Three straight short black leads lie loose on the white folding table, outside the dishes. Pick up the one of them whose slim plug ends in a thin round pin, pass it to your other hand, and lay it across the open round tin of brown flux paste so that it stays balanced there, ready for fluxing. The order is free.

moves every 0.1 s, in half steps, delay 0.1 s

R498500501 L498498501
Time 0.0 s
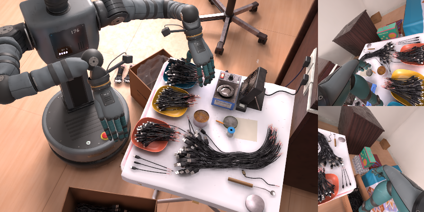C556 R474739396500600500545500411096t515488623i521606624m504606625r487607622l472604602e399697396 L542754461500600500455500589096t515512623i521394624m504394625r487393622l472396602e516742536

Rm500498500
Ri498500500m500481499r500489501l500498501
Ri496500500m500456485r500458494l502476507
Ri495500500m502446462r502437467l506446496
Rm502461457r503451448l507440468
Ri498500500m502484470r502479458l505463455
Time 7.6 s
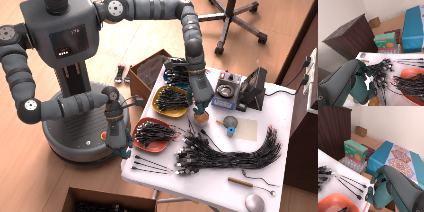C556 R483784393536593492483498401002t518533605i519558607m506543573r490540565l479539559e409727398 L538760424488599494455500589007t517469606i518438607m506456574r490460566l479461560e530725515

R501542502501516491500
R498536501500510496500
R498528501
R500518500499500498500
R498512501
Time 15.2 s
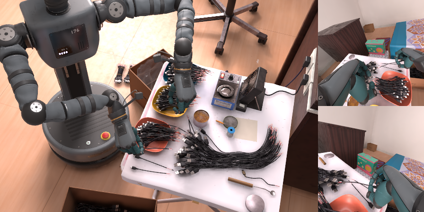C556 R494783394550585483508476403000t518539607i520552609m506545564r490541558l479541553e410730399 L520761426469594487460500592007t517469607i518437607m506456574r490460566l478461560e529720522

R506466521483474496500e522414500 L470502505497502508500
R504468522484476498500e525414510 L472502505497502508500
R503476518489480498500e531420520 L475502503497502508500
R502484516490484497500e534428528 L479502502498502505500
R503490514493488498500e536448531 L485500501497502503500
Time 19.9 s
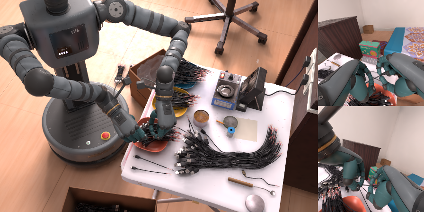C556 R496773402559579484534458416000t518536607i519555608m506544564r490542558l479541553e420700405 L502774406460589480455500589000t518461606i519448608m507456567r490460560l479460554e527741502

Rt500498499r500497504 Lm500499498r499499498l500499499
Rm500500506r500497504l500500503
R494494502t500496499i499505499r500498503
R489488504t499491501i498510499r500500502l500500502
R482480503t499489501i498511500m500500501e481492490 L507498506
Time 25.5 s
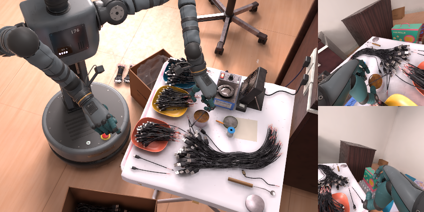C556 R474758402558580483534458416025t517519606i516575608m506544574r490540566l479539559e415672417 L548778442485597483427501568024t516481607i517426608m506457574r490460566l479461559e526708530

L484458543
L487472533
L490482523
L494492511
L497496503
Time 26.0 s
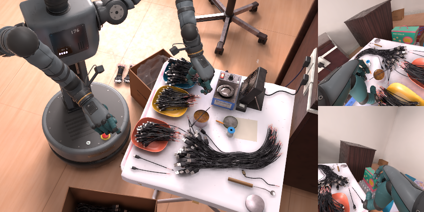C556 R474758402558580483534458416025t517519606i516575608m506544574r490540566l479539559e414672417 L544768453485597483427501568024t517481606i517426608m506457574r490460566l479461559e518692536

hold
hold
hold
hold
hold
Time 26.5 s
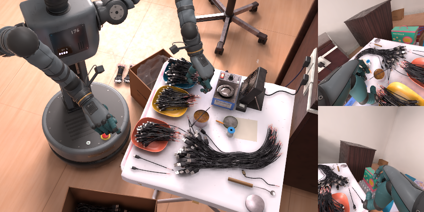C556 R474758402558580483534458416025t517519606i516575608m506544574r490540566l479539559e414672417 L544768453485597483427500568024t517481606i517426608m506457574r490460566l479461559e517692536

hold
hold
hold
hold
hold
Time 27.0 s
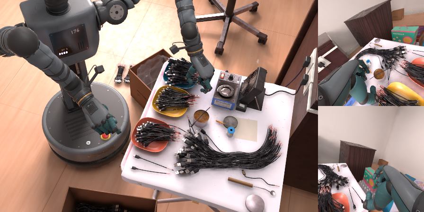C556 R474758402558580483534458416025t517519606i516575608m506544574r490540566l479539559e414672417 L544768453485597483427500568024t517481606i517426608m506457574r490460566l479461559e517692536

done
